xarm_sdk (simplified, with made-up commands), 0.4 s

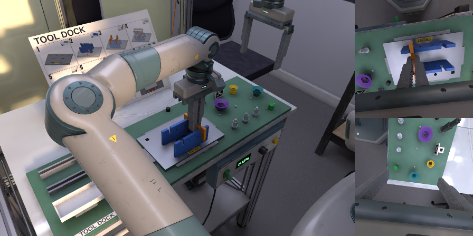R 554 -316 1050, 0 0 -100, 100 2 0, 128. L 516 -16 933, 0 0 -100, -2 100 0, 7. Base. Camera 60 400 1485, 60 -46 -65, -60 -80 2
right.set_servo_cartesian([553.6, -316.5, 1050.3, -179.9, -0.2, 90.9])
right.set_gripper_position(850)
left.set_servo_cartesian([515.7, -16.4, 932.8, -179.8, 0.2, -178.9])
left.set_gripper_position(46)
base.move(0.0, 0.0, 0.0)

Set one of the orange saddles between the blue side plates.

right.set_servo_cartesian([553.7, -316.4, 1050.4, -179.9, -0.2, 90.9])
left.set_servo_cartesian([516.0, -16.7, 932.9, -180.0, 0.1, -178.9])
left.set_gripper_position(139)
base.move(-0.1, 0.1, 0.0)
